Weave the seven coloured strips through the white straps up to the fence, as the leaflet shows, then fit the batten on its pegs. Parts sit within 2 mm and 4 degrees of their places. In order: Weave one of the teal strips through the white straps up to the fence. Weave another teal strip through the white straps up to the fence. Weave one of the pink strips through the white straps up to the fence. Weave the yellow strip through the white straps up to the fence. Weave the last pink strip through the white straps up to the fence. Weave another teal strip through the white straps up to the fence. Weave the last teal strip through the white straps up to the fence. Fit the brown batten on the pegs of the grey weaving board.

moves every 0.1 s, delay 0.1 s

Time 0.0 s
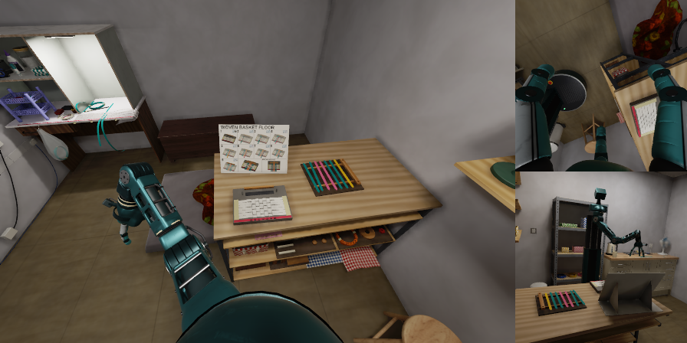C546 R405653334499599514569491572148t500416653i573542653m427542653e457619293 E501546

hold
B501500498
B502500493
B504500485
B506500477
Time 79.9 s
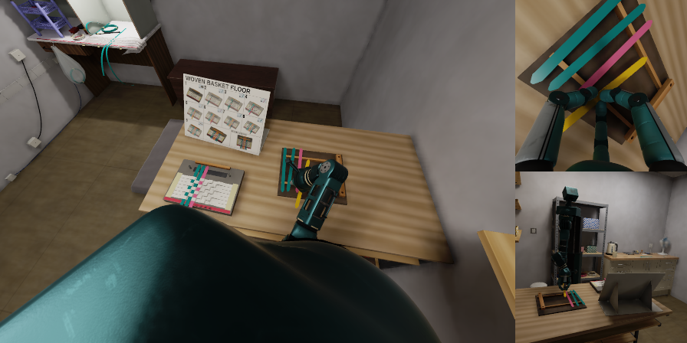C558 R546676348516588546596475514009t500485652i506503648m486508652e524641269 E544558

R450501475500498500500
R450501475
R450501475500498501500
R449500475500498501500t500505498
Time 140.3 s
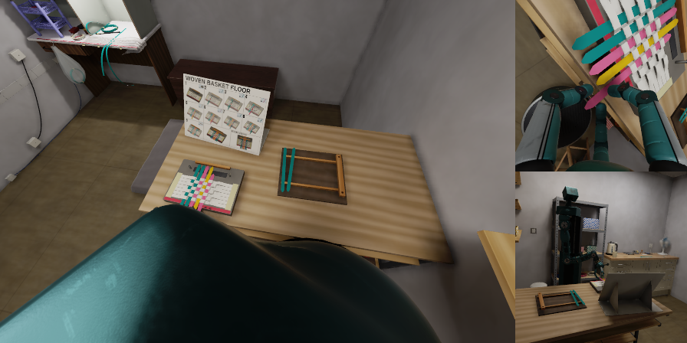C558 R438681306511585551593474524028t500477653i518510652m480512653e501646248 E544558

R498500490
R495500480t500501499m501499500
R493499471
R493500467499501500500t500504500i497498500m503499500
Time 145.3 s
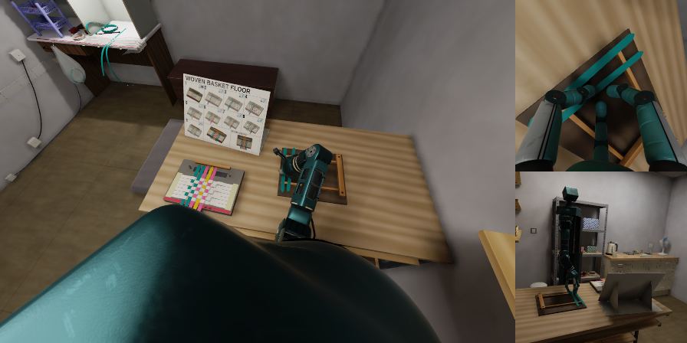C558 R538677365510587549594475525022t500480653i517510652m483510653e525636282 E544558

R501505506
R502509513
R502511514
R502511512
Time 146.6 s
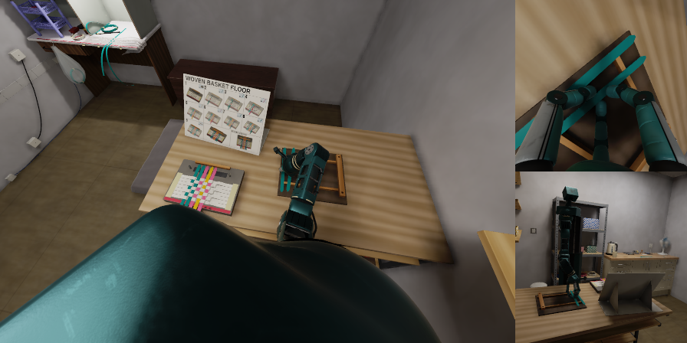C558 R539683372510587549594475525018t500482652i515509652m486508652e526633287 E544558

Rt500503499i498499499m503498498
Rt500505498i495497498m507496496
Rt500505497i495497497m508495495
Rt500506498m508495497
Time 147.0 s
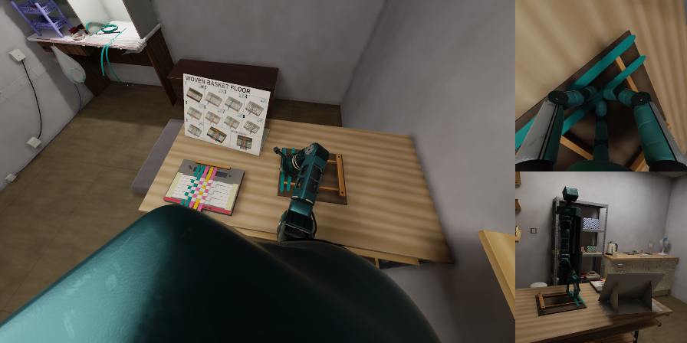C558 R539683372510587549594475525012t500484652i510506650m487507651e526633287 E544558

Rm507496497
hold
Rt500506497
hold
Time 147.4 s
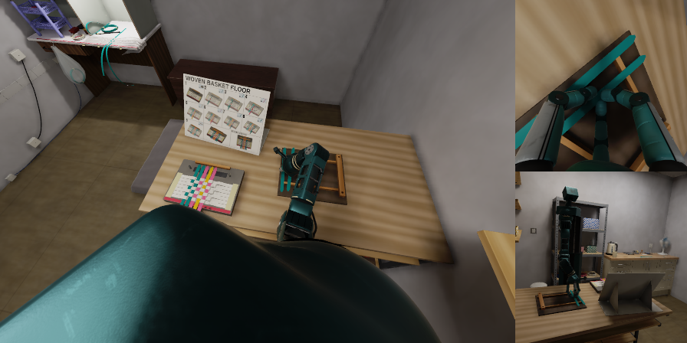C558 R539683372510587549594475525010t500484652i508504649m487507652e526633287 E544558

hold
R499489499
R496479496
R482480485
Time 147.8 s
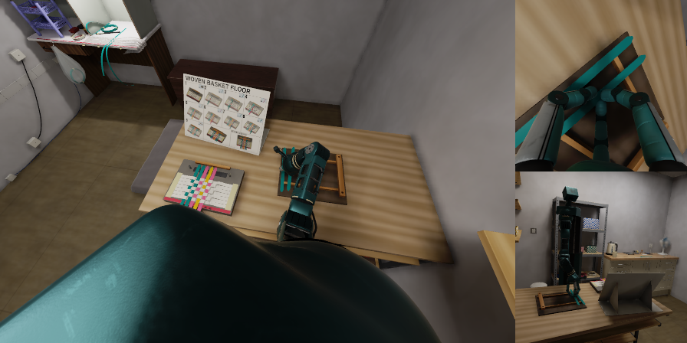C558 R538680371510587549594475525009t500484652i507504648m487507652e526633286 E544558

R468489473
R459495466
R457499465
R457501464
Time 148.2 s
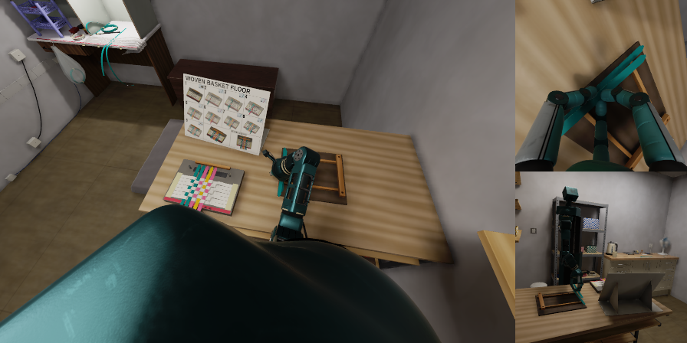C558 R525675360510587549594475525009t500484652i507504648m487507652e520639278 E544558

R458501465500501500500
R458500465
R458500464500500500500
R457501464
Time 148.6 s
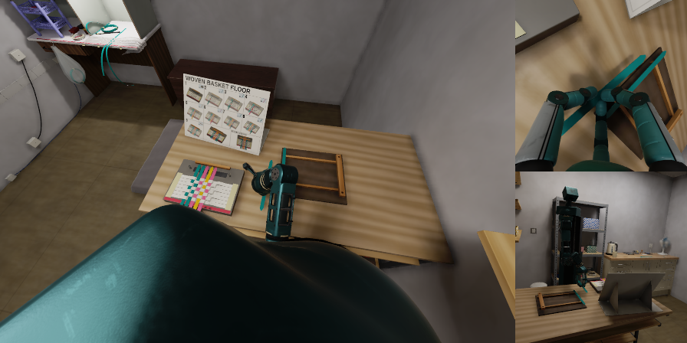C558 R507675345511586549594475524009t500484652i507504648m487507652e512645262 E544558

R457501464
R458501464
R458500465
R458500465
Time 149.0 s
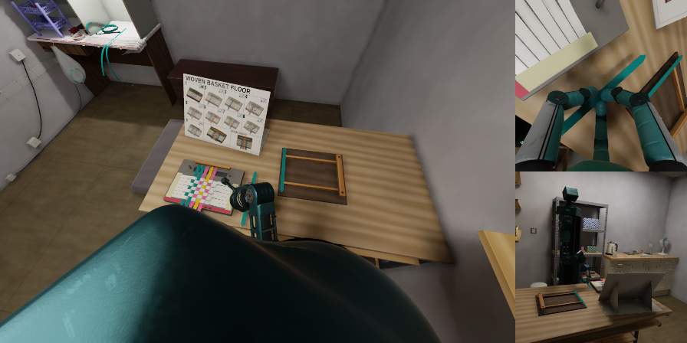C558 R490676329511586549594474524009t500484652i507504648m487507652e509647247 E544558

R458500465
R458501464
R457500464
R457500464
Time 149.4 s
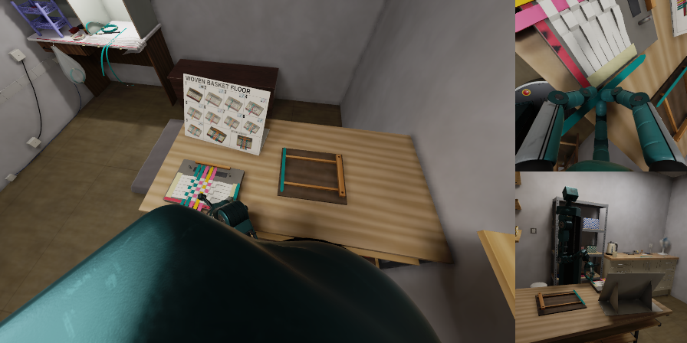C558 R472676314511586549594474524009t500484652i507504648m487507652e512647238 E544558

R457500464
R458501464
R457500464
R458500466
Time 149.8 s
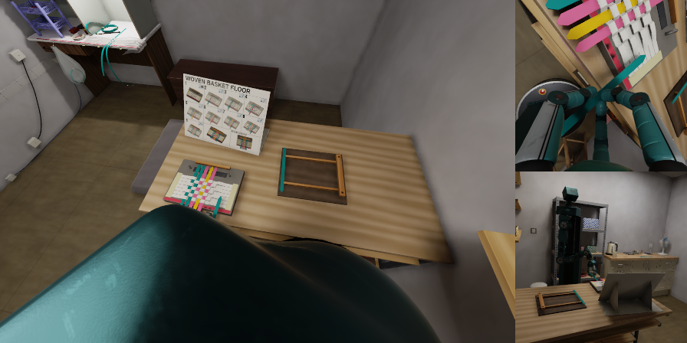C558 R454676299511586549594474524009t500484652i507504648m487507652e514647239 E544558

R462501468
R473503477
R484504486499500500500
R493504493
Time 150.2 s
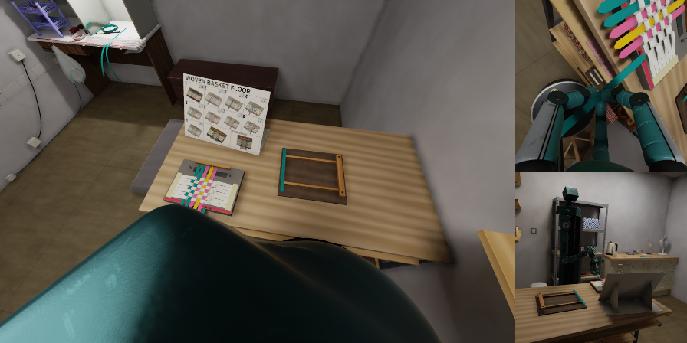C558 R440677287511586549594474524009t500484652i507504648m487507652e509647243 E544558

R497502497
hold
hold
hold
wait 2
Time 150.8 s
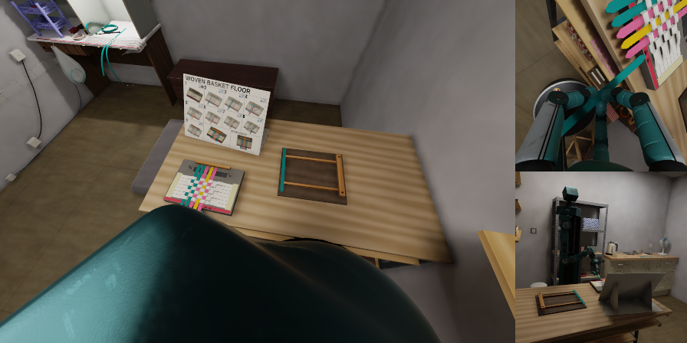C558 R439677286511587549594475524009t500484652i507504648m487507652e508647243 E544558

R501503506500501500500
R503505511
R503506513501501501500
R503505513
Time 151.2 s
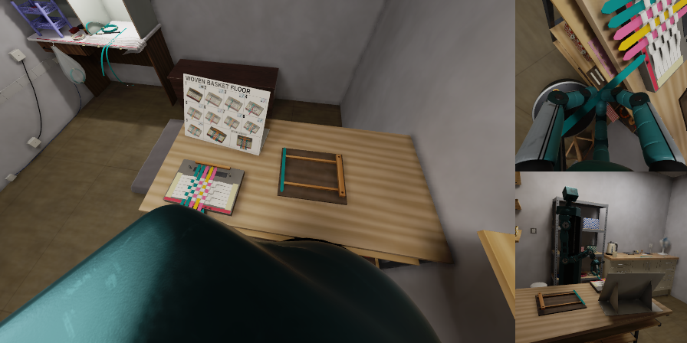C558 R440679289511587549594475523009t500484652i507504648m487507652e507647244 E544558

R504503513
R504502515
R503501516
R503501517501500499500
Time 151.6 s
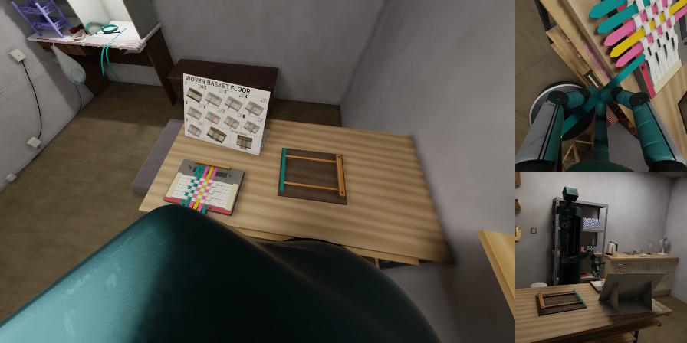C558 R441680295511586549594475523009t500484652i507504648m487507652e508647244 E544558

R504501517
R504501516501500500500
R504500516
R503500514501500500500
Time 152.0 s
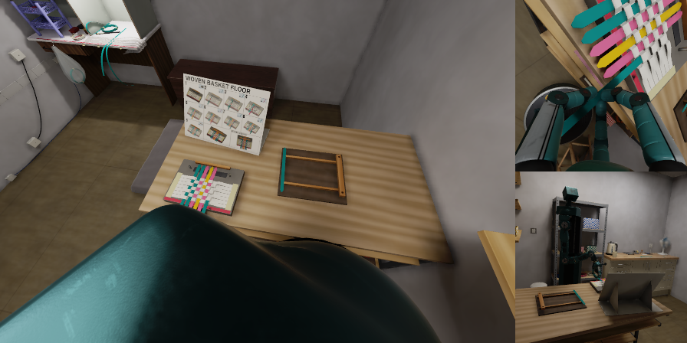C558 R443681302511586550594474522009t500484652i507504648m487507652e506647245 E544558

R502500509t500506497m506496497
hold
hold
hold
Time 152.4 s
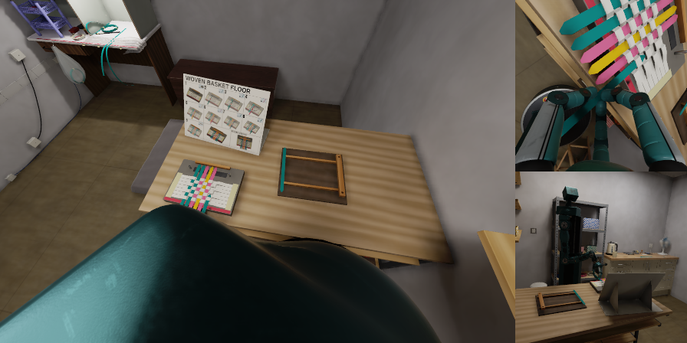C558 R443681305511585551594474522009t500484652i507504648m487507652e505647245 E544558

Rt500503499m503498499
Rt500499500m501500500
Ri501501500m499500500
Rt500499499i502501500m499501499
